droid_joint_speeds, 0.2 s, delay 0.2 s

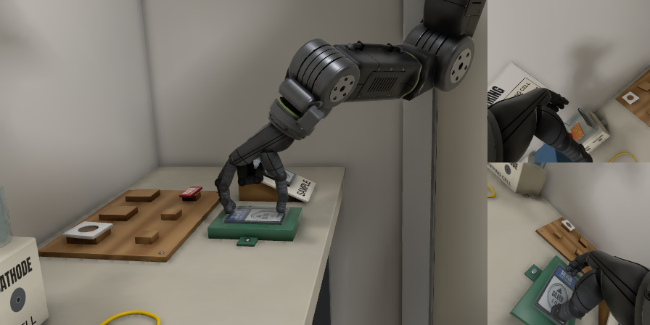R joints 13 16 -59 103 -13 -77 62, 404 -6 884, 1 1 -100, 100 1 1, 59, tips 12 3 104, 20 75 105, 5 75 105, -9 34 55, -18 33 50. L joints 100 67 -97 121 63 -69 60, 509 253 1190, 0 0 -100, -100 0 0, 81, tips 13 10 103, 18 -89 104, 3 -90 105, -11 -90 102, -24 -88 86. Torso joints 886. Camera 223 690 1123, 26 -94 -24, -97 -25 -6

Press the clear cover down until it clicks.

[0.02, 0.03, 0.04, 0.29, 0.00, -0.23, -0.09, 0.29, 0.002, 0.005, 0.003, 0.005, -0.003, 0.000, 0.000, 0.000, 0.000, 0.000, 0.000, 0.000, 0.000, 0.000, 0.000, 0.01, 0.01, 0.00, 0.03, -0.01, -0.01, 0.01, 0.00, 0.000, 0.000, 0.000, 0.000, 0.000, 0.000, 0.000, 0.000, 0.000, 0.000, 0.000, 0.000, 0.000, 0.000, 0.000, 0.001]
